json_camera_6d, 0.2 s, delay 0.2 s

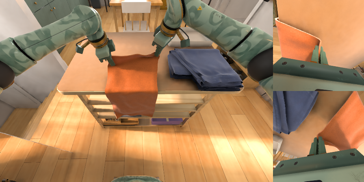R 102 -182 520, -14 37 92, -61 70 -37, 4. L -120 -140 535, 19 41 89, -16 -88 44, 3. Base. Head 0 53. Camera 405, 0 -61 -80
{"right": {"position": [0.102, -0.182, 0.520], "rotation": [0.776, 0.617, -0.130, -0.615, 0.696, -0.371], "gripper": 0.004}, "left": {"position": [-0.120, -0.140, 0.535], "rotation": [-0.970, 0.221, 0.099, -0.156, -0.883, 0.443], "gripper": 0.003}, "base": [0.000, 0.000, 0.000], "head": [0.001, 0.919]}

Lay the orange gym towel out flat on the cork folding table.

{"right": {"position": [0.103, -0.182, 0.520], "rotation": [0.777, 0.616, -0.132, -0.615, 0.697, -0.368], "gripper": 0.006}, "left": {"position": [-0.121, -0.140, 0.536], "rotation": [-0.971, 0.220, 0.095, -0.157, -0.883, 0.443], "gripper": 0.001}, "base": [0.028, 0.000, 0.000], "head": [0.001, 0.918]}
